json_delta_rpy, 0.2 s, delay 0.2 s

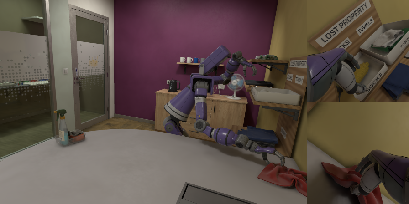R 520 -592 42, 54 -31 -78, 75 -24 62, 40, tips 15 19 124, 21 73 125, 4 74 125, -13 73 122. L 499 118 513, 15 -10 -98, -82 54 -18, 47, tips 15 -16 124, 21 -78 125, 4 -78 125, -12 -78 121. Base. Camera -28 -1705 617, -18 96 -22, 98 19 4

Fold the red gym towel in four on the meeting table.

{"right": {"position": {"x": -2.5, "y": 1.4, "z": -0.9}, "grip": 0.28, "thumb": {"thumb_x": 0.0, "thumb_y": 2.1, "thumb_z": 0.0}, "index": {"index_x": 0.0, "index_y": -3.1, "index_z": 0.0}, "middle": {"middle_x": 0.0, "middle_y": -3.2, "middle_z": 0.0}, "ring": {"ring_x": 0.0, "ring_y": -3.1, "ring_z": 0.0}}}
